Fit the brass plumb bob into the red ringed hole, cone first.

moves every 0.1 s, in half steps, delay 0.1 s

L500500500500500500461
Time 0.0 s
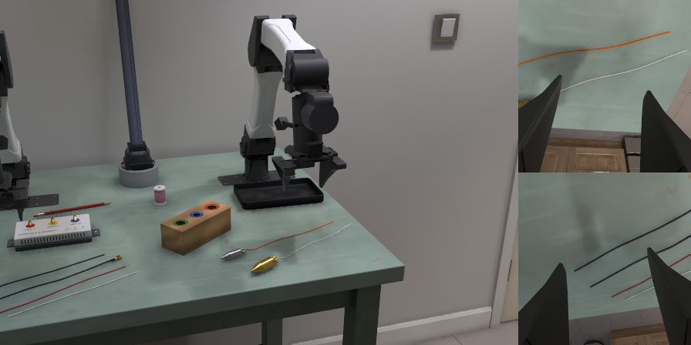C521 R383624501499600504596500530075 L524625545499600502596500530075

L497500491496506501500
L492502480489518502500
L488502470483528505500
L486502464480532505500
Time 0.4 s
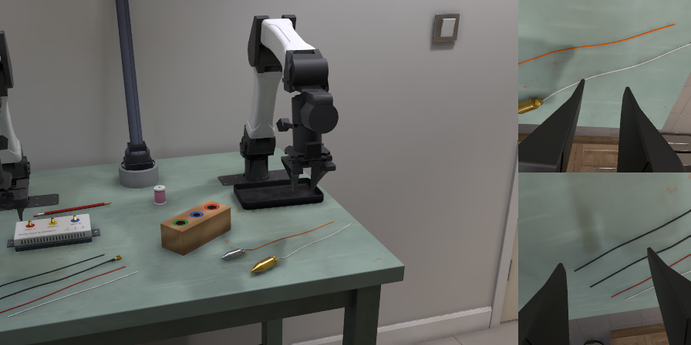C521 R383624501499600504595500530075 L523625542498600496598503520036

L486502461477534505500
L486506458477534505500
L487508457477534505500
L487510457477534505500
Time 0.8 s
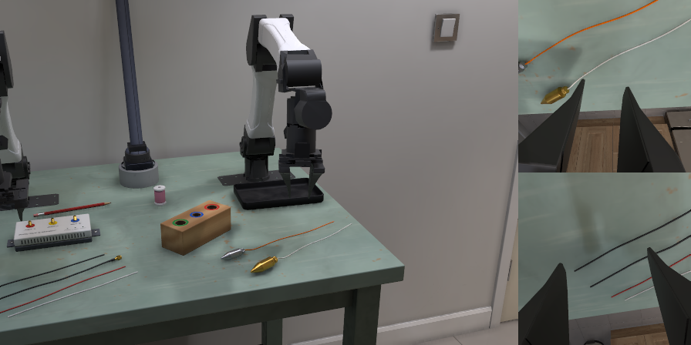C521 R383624501499600504596500530075 L521626534492598484600508498036

L487514457479534503500
L486518458480534505500
L485520460480534505500
L484526463480536505500
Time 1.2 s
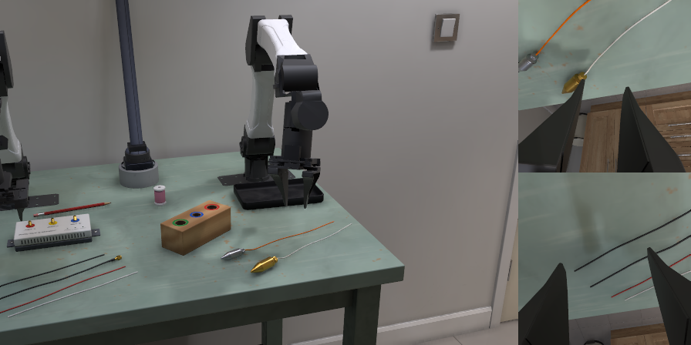C521 R383624501499600504595500530075 L519629526484595473597509475036

L484528465480536505500
L486528464481534506500
L487528466481534506500
L487528468479534506500
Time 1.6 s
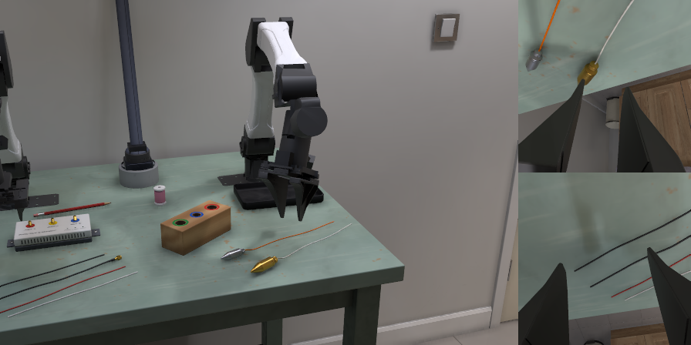C521 R383624501499600504596500530075 L517633519475590465588507454036

L487526474479534506500
L490526477480532505500
L492522480481528504500
L493520487484522504500
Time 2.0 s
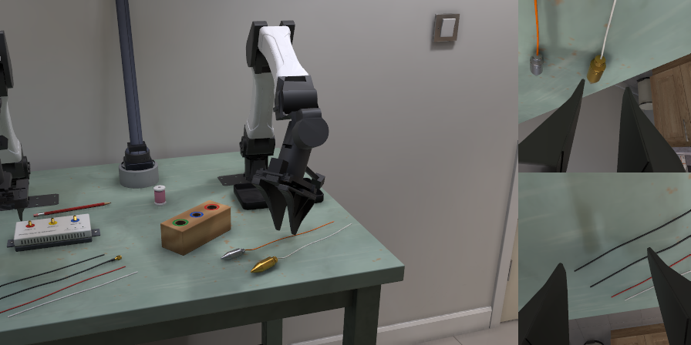C521 R383624501499600504595500530075 L515637515464584459576502436036

L496514493491514503500
hold
hold
hold
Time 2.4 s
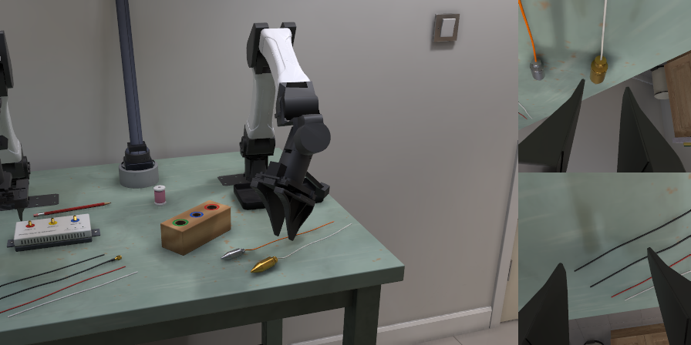C521 R383624501499600504596500530075 L514638514461582459572500431036

L485522492500498500500
L471540483501496501500
L468554483501494501500
L474556486501494501500
L483544494500496500500
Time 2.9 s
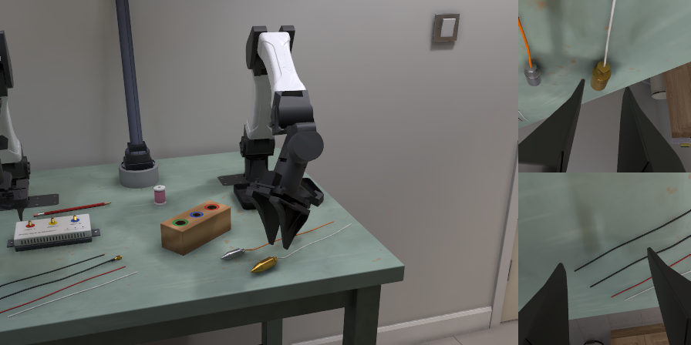C521 R383624501499600504595500530075 L510645511461582458574500433036

L493532495
L497518497
hold
hold
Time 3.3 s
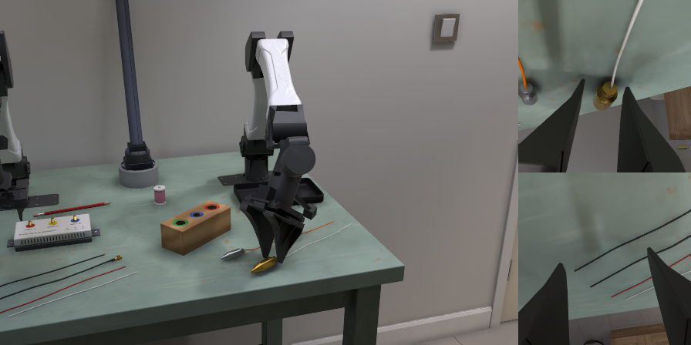C521 R383624501499600504596500530075 L508649510462581456575500434036

L497506503501500501464
hold
hold
hold
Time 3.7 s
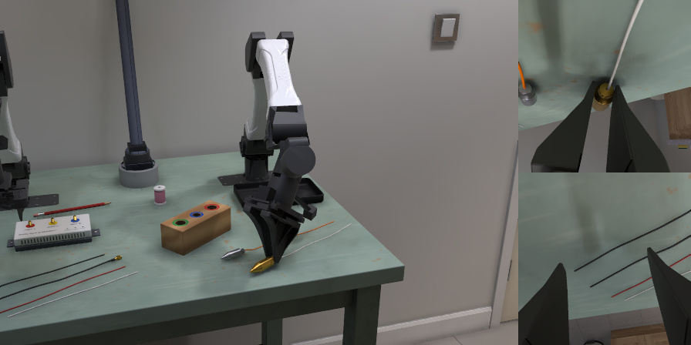C521 R383624501499600504595500530075 L508649510462581456575500434012

L497508503
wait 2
L496474504500506492500
L494444505499512482500
L491426505500518473500
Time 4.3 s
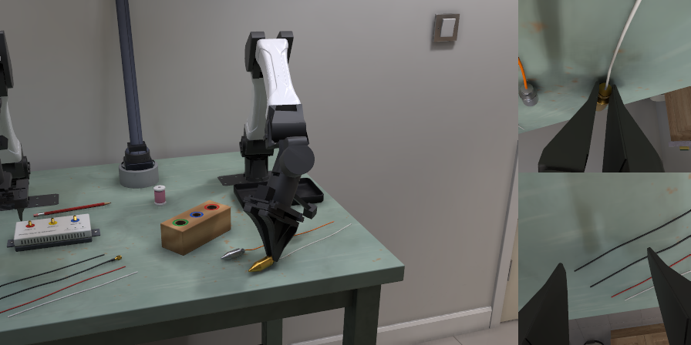C521 R383624501499600504596500530075 L508647512464584460573498431012

L490420498496522469500
L486424497493524466500
L482430501493526463500
L478438509496524463500
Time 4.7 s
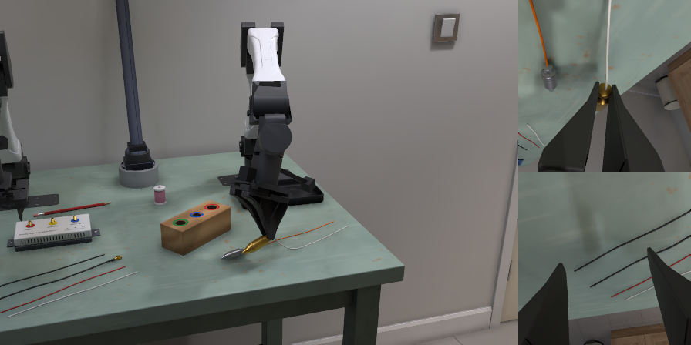C521 R383624501499600504596500530075 L506637514478591465560484421012

L477444513499524463500
L477450519499524463500
L474452522500524465500
L472452526499524463500
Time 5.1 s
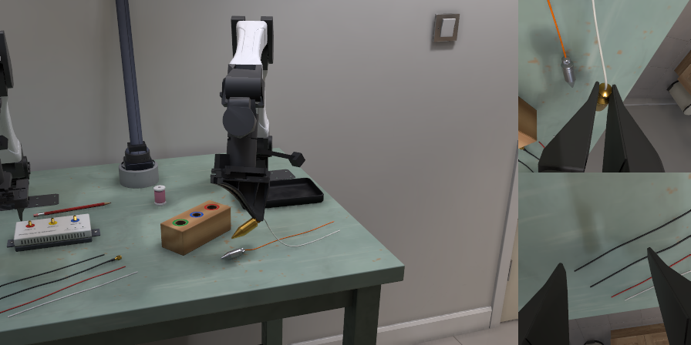C521 R383624501499600504595500530075 L502630519495595470541475413012

L471454530501524463500
L471454530501524463500
L470458533501524463500
L472458531500524462500
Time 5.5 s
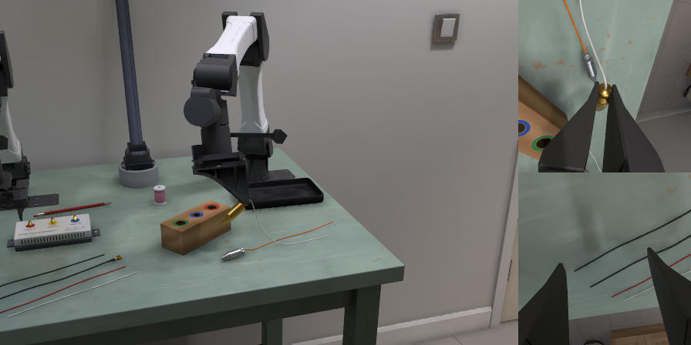C521 R383624501499600504595500530075 L496624526513595473520471407012

L472462531500524462500
L472464531500524462500
L470466533501524463500
L472468531501524463500
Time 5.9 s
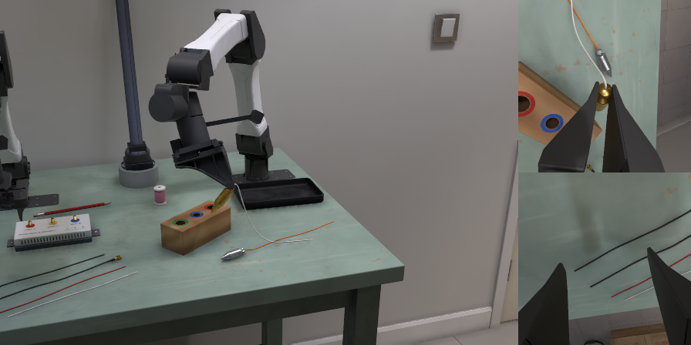C521 R383624501499600504596500530075 L490619532531591472498471404012

L473470530501524460500
L473476530503524459500
L472482529504522461500
L475486526504522461500
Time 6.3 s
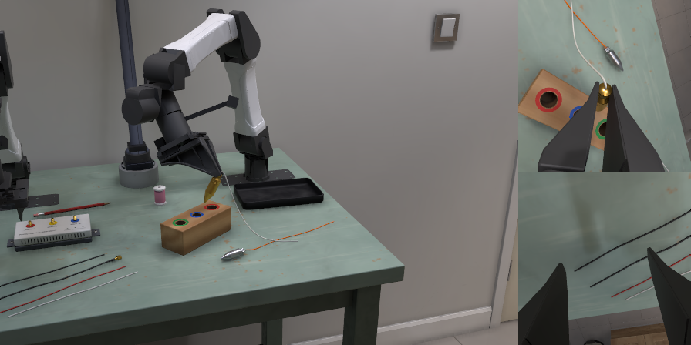C521 R383624501499600504595500530075 L485616538547582468477477406012

L478488526503524459500
L481488526503524459500
L481488523503524459500
L482488519503524459500
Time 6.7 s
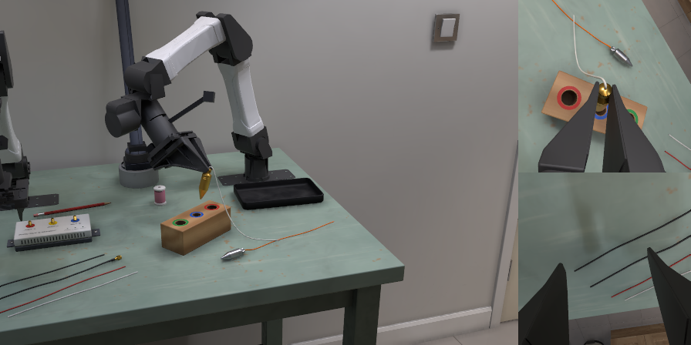C521 R383624501499600504596500530075 L480615542560571462457488410012

L484490518501524460500
L491492514500520467500
L495492510500514473500
L498492504499508482500
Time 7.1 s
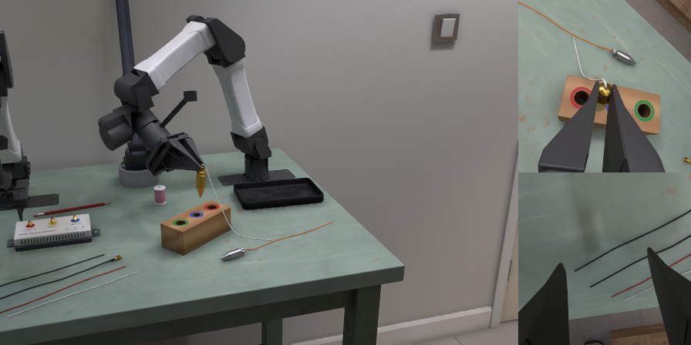C521 R383624501499600504596500530075 L477615545567559455445499417012

hold
L503492500
hold
L503490500
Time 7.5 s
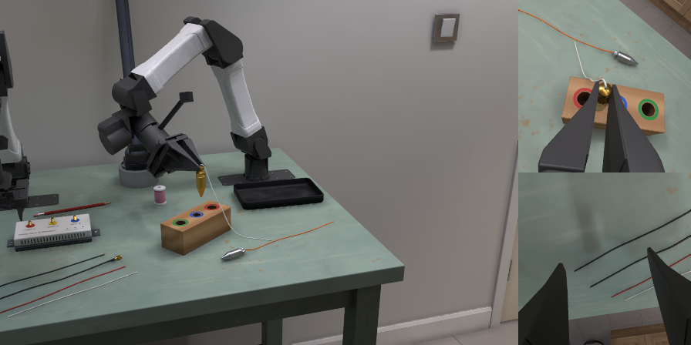C521 R383624501499600504596500530075 L477615545568558455444501417012

L511488498499502499500
L521490497500500500500
L528496495500500500500
L528504495500500500500
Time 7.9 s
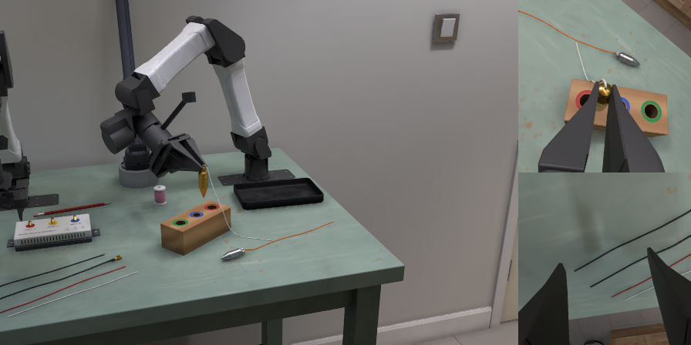C521 R383624501499600504596500530075 L480616545567559456444502417012

L523518498501500499500
L516528496502500496500
L510530496
L506528497
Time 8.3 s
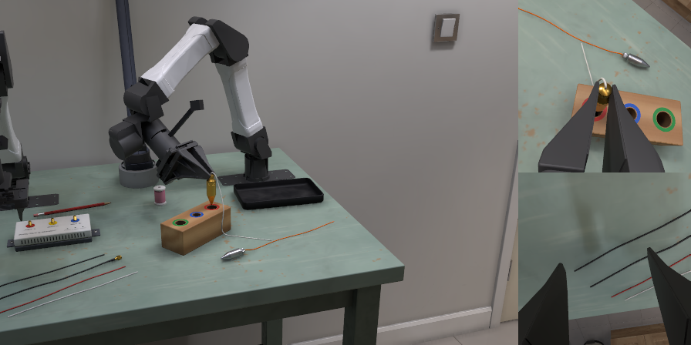C521 R383624501499600504595500530075 L483621545568560458445504417012

L503524497
L503522497
L503520497
L506520497
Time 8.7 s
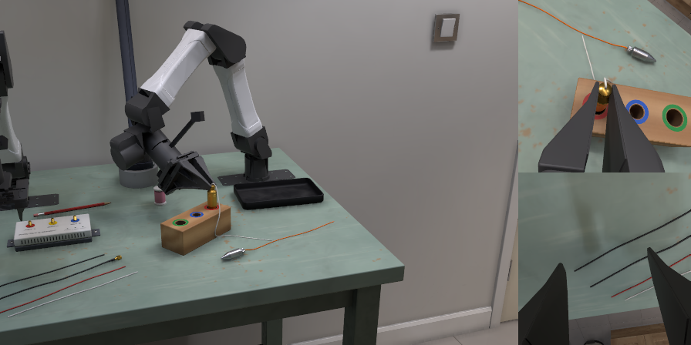C521 R383624501499600504595500530075 L483627545568560458445504417012

L503520497
L503522497
L504518496
L504512496
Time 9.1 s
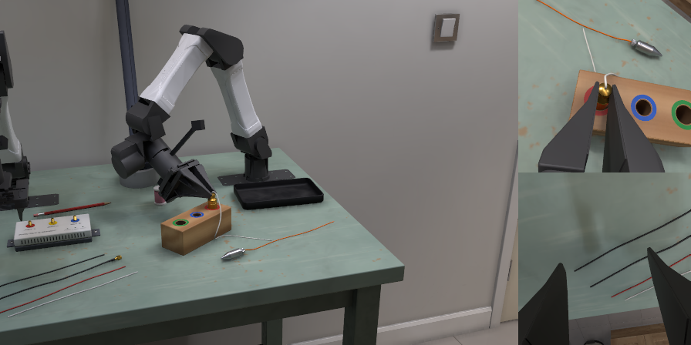C521 R383624501499600504595500530075 L483632545568560458445504417012

L503506497
hold
hold
L504498496497500497512
hold
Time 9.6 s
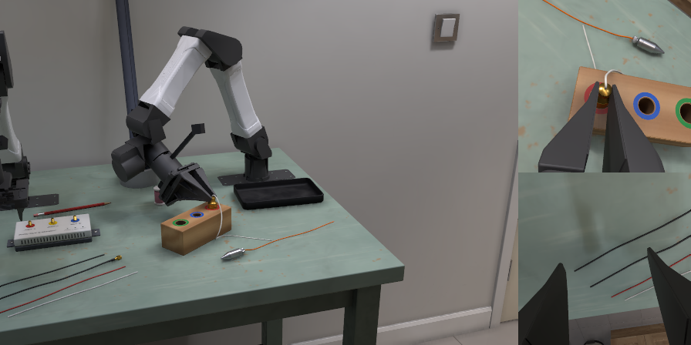C521 R383624501499600504596500530075 L483632545568560458444504417016

hold
L504500499500500497500
L497492503500502500506
L484476506500504503500
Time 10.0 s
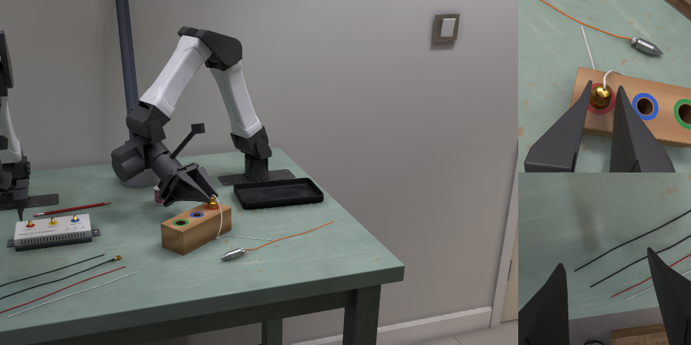C521 R383624501499600504596500530075 L483632545568560457444503417030

L471456513500504506510
L455440520501508510500
L448436526504510513500
L449440528505512512500
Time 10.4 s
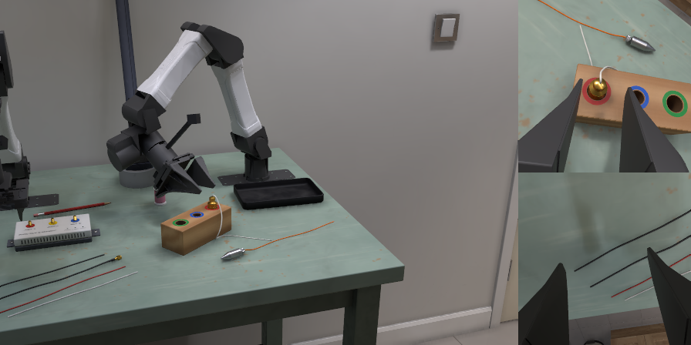C521 R383624501499600504595500530075 L477624548564563455441502419040

L457448524505510512500
L465460521505508509500
L475472515
hold
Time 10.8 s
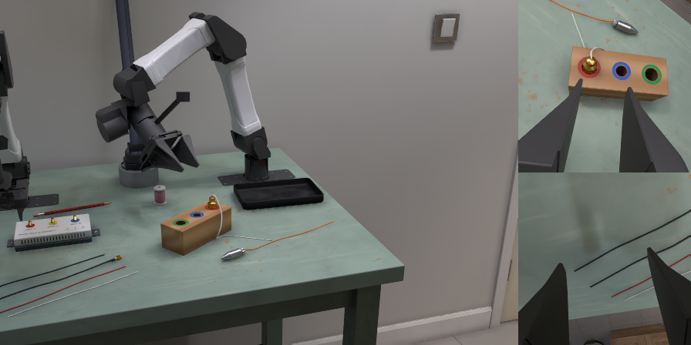C521 R383624501499600504596500530075 L471616552558568454437502423040

L494492503
hold
L499498501500500503500
hold
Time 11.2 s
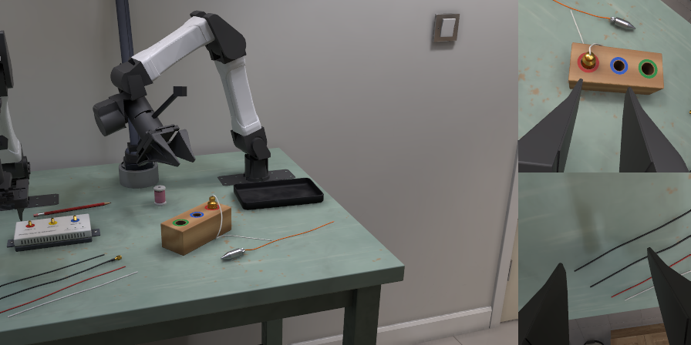C521 R383624501499600504596500530075 L469615553557568454436502423040

L496498501
hold
hold
hold
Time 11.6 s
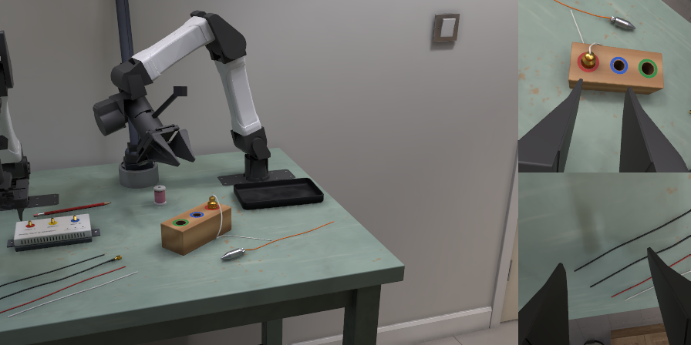C521 R383624501499600504596500530075 L469615553557568454436501423040

hold
hold
hold
hold
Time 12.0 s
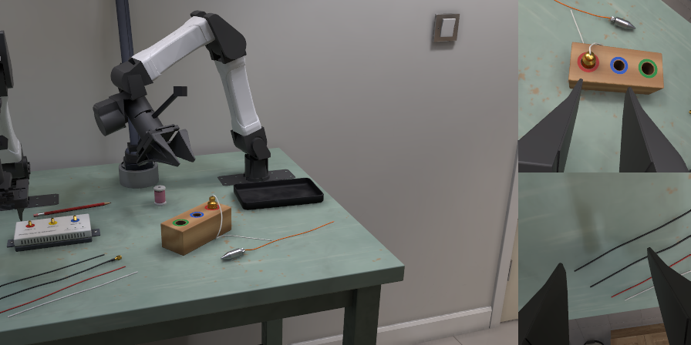C521 R383624501499600504596500530075 L469615553557568454436501423040

done
